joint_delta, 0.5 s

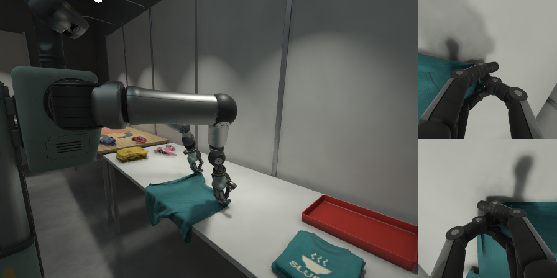R joints 90 27 -123 83 -49 -9 -33, 635 -185 37, 27 0 -96, -96 0 -27, 0, tips 0 2 141, 23 -6 142, 0 16 150, -23 -6 142. L joints 89 12 -126 54 -44 3 -40, 754 157 56, 37 0 -93, 93 -1 37, 0, tips 0 -3 141, 23 8 141, 0 -16 149, -23 7 141. Torso joints 788. Base. Camera -25 -783 533, 66 72 -22, 74 -67 1

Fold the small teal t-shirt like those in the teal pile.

R498495501488501503498500t500512493i500500500m500477491r500499499 L498502500504501496502500t500486491i500500499m500521492r500499500 B500500500
